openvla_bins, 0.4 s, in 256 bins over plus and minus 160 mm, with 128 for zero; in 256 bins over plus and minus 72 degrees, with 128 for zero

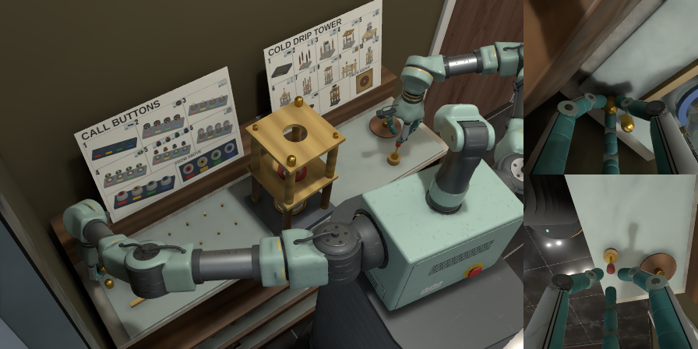R 409 -120 1620, 0 62 79, 15 -78 61, 25, tips 0 -21 146, 18 10 147, -18 10 146. L -423 249 1469, -5 62 79, 93 -26 26, 15, tips 0 15 145, 14 -7 145, -14 -8 145. Base. Camera 1345, 0 -61 -79

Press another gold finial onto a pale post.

128 128 128 128 128 128 45 128 128 128 128 128 128 128 128 128 131 88 80 128 128 128 0 128 132 131 133 125 134 123 125 134 128 128 128
